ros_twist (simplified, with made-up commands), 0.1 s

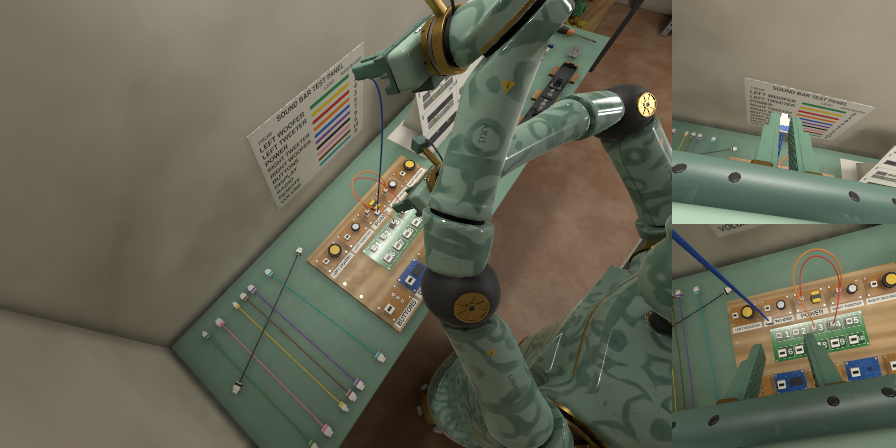R 566 52 289, 49 9 -87, 17 -98 0, 44. L 660 93 582, 83 15 -54, 17 -99 0, 11. Base. Camera 357 392 869, 40 -28 -87, -66 -75 -6

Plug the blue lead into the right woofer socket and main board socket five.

right_twist: {linear: {x: 0.023, y: 0.024, z: -0.056}, angular: {x: 0.00, y: 0.00, z: 0.00}}
right_gripper: {position: 0.044}
left_twist: {linear: {x: 0.000, y: 0.000, z: 0.000}, angular: {x: 0.00, y: 0.00, z: 0.00}}
left_gripper: {position: 0.000}
cmd_vel: {linear: {x: 0.000, y: 0.000}, angular: {z: 0.00}}
